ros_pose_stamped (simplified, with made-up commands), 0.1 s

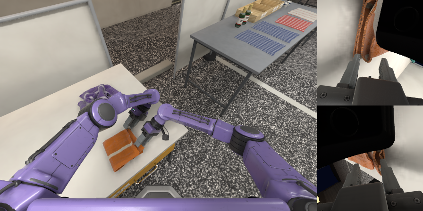R 379 91 832, -48 60 -64, 40 -50 -77, 41. L 478 164 831, -48 60 -64, -40 50 77, 41. Base. Head 0 54. Camera 123 -1 1522, 58 0 -81, 0 -100 0
right_pose: {position: {x: 0.3791, y: 0.0907, z: 0.8315}, orientation: {x: -0.855, y: -0.299, z: 0.140, w: 0.400}}
right_gripper: {position: 0.0407}
left_pose: {position: {x: 0.4784, y: 0.1644, z: 0.8307}, orientation: {x: 0.300, y: -0.854, z: -0.401, w: 0.141}}
left_gripper: {position: 0.0407}
base: {forward: 0.0000, left: 0.0000, turn_left: 0.000}
head: {pan: -0.001, tilt: 0.950}

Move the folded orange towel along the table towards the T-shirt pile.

right_pose: {position: {x: 0.3918, y: 0.0732, z: 0.8393}, orientation: {x: -0.874, y: -0.305, z: 0.125, w: 0.357}}
left_pose: {position: {x: 0.4822, y: 0.1621, z: 0.8385}, orientation: {x: 0.325, y: -0.867, z: -0.356, w: 0.125}}
head: {pan: -0.003, tilt: 0.950}
